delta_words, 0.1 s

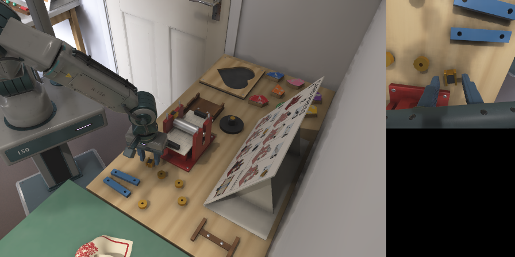R -110 717 566, 1 100 7, -96 -1 29, 38. Base. Camera 753, 2 71 70, 100 -3 0

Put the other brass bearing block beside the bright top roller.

R down 13 tipaway 0 B500500500
